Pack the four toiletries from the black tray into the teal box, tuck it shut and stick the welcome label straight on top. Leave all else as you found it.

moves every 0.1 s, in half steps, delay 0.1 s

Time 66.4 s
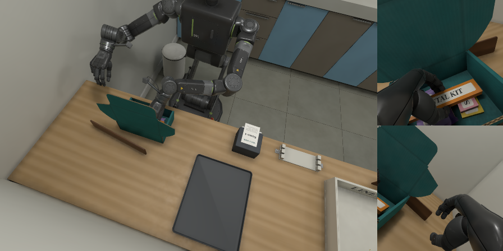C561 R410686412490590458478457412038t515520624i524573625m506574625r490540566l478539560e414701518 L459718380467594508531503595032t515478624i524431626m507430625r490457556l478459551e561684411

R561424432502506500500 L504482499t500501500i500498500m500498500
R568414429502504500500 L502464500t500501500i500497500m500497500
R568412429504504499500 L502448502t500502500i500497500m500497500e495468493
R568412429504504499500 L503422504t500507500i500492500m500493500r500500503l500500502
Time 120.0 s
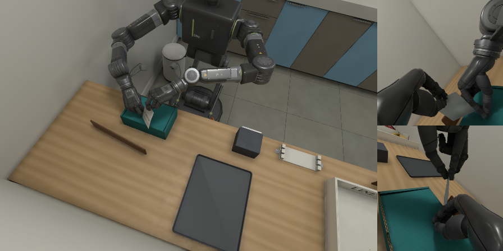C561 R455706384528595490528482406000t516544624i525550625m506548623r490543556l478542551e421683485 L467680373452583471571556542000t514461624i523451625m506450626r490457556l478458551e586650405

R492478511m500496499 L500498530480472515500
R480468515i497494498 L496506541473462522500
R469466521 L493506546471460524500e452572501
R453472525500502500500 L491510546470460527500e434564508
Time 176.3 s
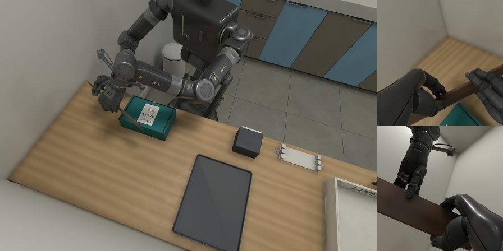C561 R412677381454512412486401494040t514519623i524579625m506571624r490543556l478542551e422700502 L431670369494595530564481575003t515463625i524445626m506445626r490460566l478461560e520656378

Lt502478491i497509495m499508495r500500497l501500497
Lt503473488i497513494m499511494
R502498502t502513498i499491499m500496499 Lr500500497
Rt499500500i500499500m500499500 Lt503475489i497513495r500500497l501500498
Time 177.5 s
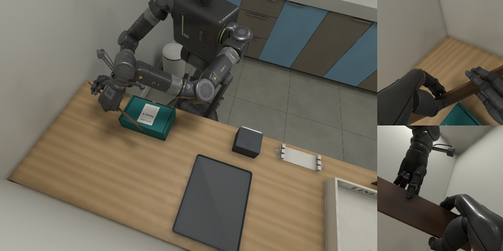C561 R412677382454512412487401494062t515509624i524589626m507584625r490542558l478541553e422700503 L431670369494595530564481575000t515461624i524446626m506445625r491459558l479460553e520656378

Ri500504500r500500502l500500503
Rr500500502l500500502
Rm500501500r500500502l500500502 Lr500499499l500499499
Rr500500502
Rr500500502
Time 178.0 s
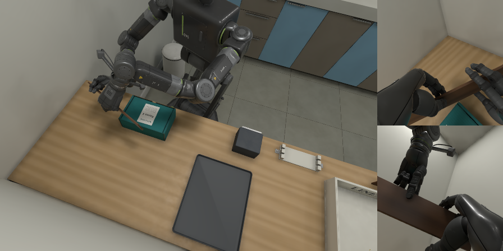C561 R412677382454512412487401494088t514495624i524598625m507598625r490541564l478540558e422700503 L431670369494595530564481575000t515461624i524446626m506445625r490458556l478459551e520656378

Rl501500501
R505496503r500499501
Rr500499501
R505498505
hold
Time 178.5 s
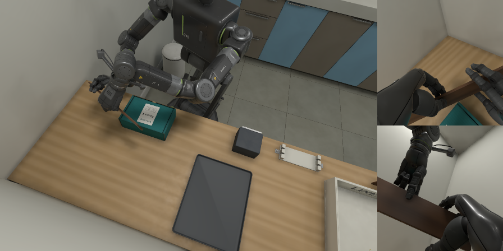C561 R412677382454512412487401494088t514495624i524598625m507598625r490540566l479539560e422700503 L431670369494595530564481575000t515461624i524446625m506445625r490458556l478459551e520656378

hold
R502496502
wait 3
R508494511
R513492522
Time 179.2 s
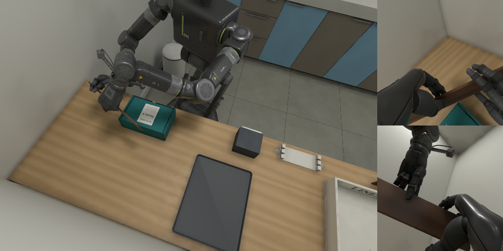C561 R413677382454512412487401494088t514495624i524598625m507598625r490540566l479539560e422700503 L431670369494595530564481575000t515461624i524446625m506445625r490458556l478459551e520656378

R519490534
R520488542502500498500
R512486551507500493500
R499484561514498486500e476476558
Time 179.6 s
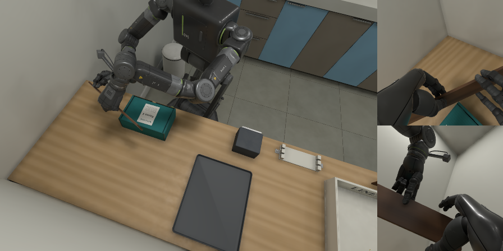C561 R416675389454512412486401493088t514495624i524598625m507598625r490540566l479539560e421701509 L431670369494595530564481575000t515461624i524446625m506445625r490458556l478459551e520656378

R482482567525496478500e460452573
R470484569532494473500e453432578
R471488561530494473500e459430567
R478490546525496478500e469438551
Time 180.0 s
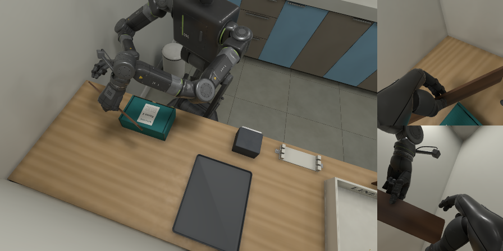C561 R412673402459533415473407477088t515495624i524598625m507598625r490540566l479539560e414692523 L431670369494595530564481575000t515461624i524446625m506445625r490458556l478459551e520656378

R491494524514498488500e484464527
R499496508e493486509
hold
hold
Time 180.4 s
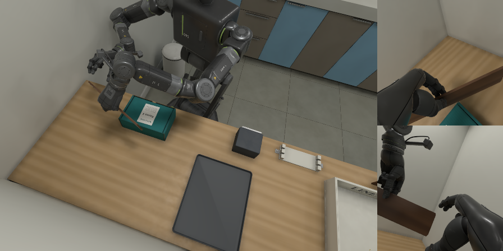C561 R409673409465546418464413466088t515495624i524598625m507598625r490540566l479539560e410684530 L431670369494595530564481575000t515461624i524446625m506445625r490458556l478459551e520656378

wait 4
R504498499
hold
hold
hold
L501510492496496503500
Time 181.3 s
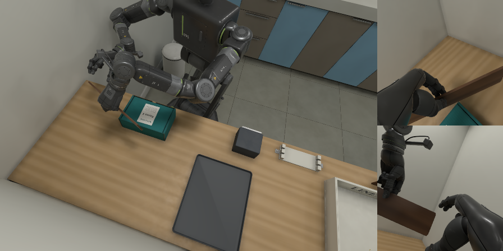C561 R409673408465546418464413466088t515495624i524598625m507598625r490540566l479539560e410684530 L431670369494595530564481575000t515461624i524446625m506445625r490458556l478459551e520656378

L499524480493490505500
L497540468489482508500
R504496499 L496548462487478510500
L495558464486476512500
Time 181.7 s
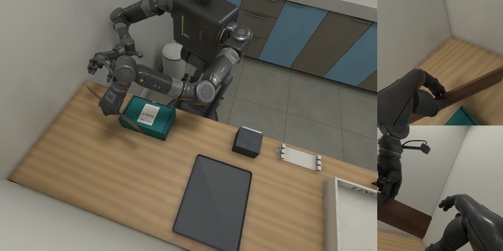C561 R409673408465546418464413466088t515495624i524598625m507598625r490540566l479539560e410684530 L430675365489596525559487580000t515461624i524446625m506445625r490458556l478459551e521660377

L495560466486476512500
L496564472489482508500
L499568478495490505500e513532504
L500570486e511530504
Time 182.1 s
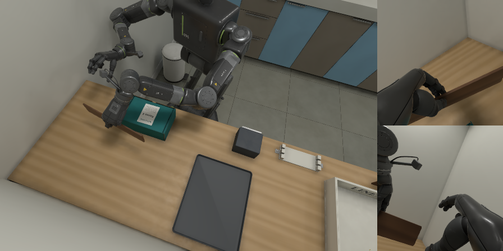C561 R410673408465546418464413466088t515495624i524598625m507598625r490540566l479539560e410684530 L428688357479597513546498589000t515461624i524446625m506445625r490458556l478459551e524668378

L501570492e509532507
L501570496e507534509
L502568498e507530509
L502554500
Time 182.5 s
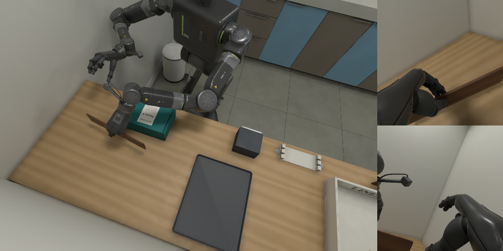C561 R410673408465546418464413466088t515495624i524598625m507598625r490540566l479539560e410684530 L427704355478597512545499589000t515461624i524446625m506445625r490458556l478459551e526675379

L502538500
L504524499
L504514499
hold
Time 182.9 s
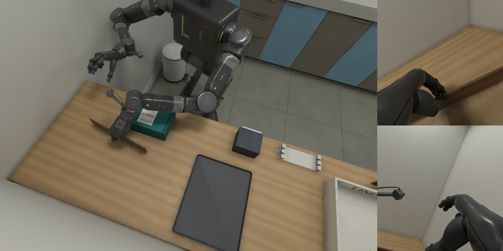C561 R410673408465546418464413466088t515495624i524598625m507598625r490540566l479539560e410684530 L427713355478597512545499589000t515461624i524446625m506445625r490458556l478459551e527679381

L502500502
hold
hold
hold
L504500501498498502500
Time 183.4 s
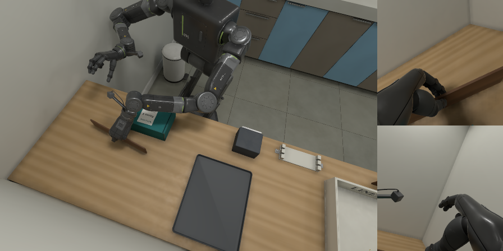C561 R410673408465546418464413466088t515495624i524598625m507598625r490540566l479539560e410684530 L427715355478597512545499589000t515461624i524446625m506445625r490458556l478459551e527680381

L504502501496498503500
L504504501
L502502500
L502504500
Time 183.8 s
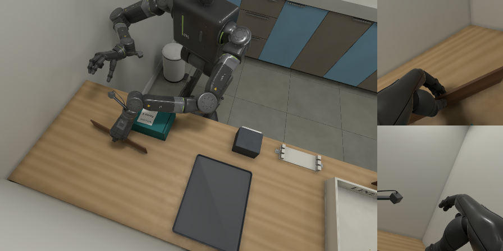C561 R410673408465546418464413466088t515495624i524598625m507598625r490540566l479539560e410684530 L427715355477597510544501590000t515461624i524446625m506445625r490458556l478459551e528681381

L502502500
L502502500
hold
Lt503476489i497514494m499510495r500499500
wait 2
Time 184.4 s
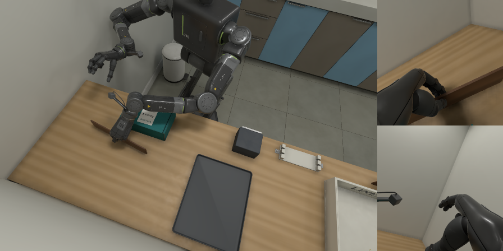C561 R410673408465546418464413466088t515495624i524598625m507598625r490540566l479539560e410684530 L427716355477597510544501590000t515461624i524446625m506445625r490457556l478459551e528681381

Lt502482493i497511495m500507497
Lt502486495i498509496m501505498
Lt501489496i498507497m501504499
Lt501491497i499506498m500503499
L502500502t501492497m499502499
Lt501493498i499505498
Lt501494498m500502499l500500501
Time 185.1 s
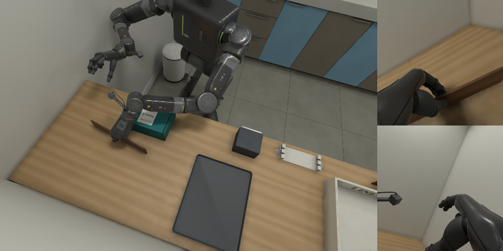C561 R410673408465546418464413466088t515495624i524598625m507598625r490540566l479539560e410684530 L427716355477597510544501590002t515462624i524445625m506445625r490457556l478459551e528681381

Li499504499r500501501
Lt501494499m500501500r500501502l501500502
Lt501495499l501501502
Lr500501502
Lt500497499i500502499m500501500r499500500l500501500
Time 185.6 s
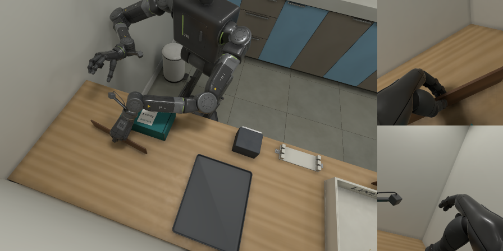C561 R410673408465546418464413466088t515495624i524598625m507598625r490540566l479539560e410684530 L427716355477597510544501590002t515462625i524445626m506444625r490458558l479459553e528681381

L502498500t500500499i500500499r500500499l500499499
Lt500501500i500499500m500499500l500499499
Lt500502500i500498500m500498499l500499499
Lt500502500i500497500m500497499
Lt500503500i500497500m500497500
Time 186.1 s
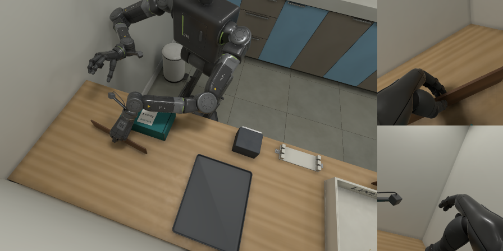C561 R410673408465546418464413466088t515495624i524598625m507598625r490540566l479539560e410684530 L427717355477597510544501590005t514464625i524444626m506443625r490458558l478459552e528681381

Lt500508500i500491500m500492500r500500502l500500501
Lt501508500i500490500m500491500r500503503l501503503
Lm500493500r500501506l501502504
Lr500501505l500501502
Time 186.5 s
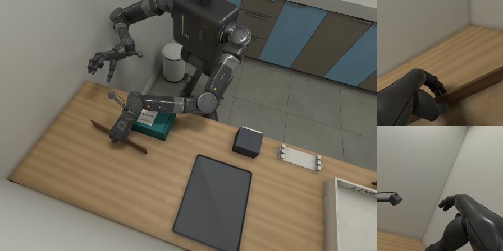C561 R410673408465546418464413466088t515495624i524598625m507598625r490540566l479539560e410684530 L427717355477597510544501590019t514471625i524436625m506436625r490459559l478459553e528681381

Li500499500r500500504l500500502
L504496499t500501500l500500502
L504490499r500500502
L502480500l500500502
